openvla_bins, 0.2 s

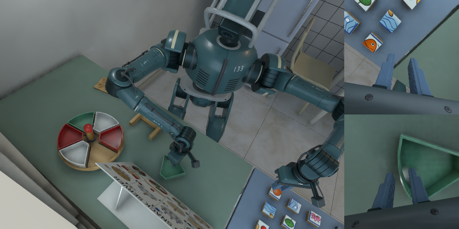R 20 203 912, -14 59 79, -65 55 -53, 24. L 380 257 745, -15 59 79, -98 -16 -7, 24. Base. Camera 870, 14 -59 -79

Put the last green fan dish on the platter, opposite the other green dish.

127 129 130 128 128 128 0 128 128 128 128 128 128 55 128 128 128
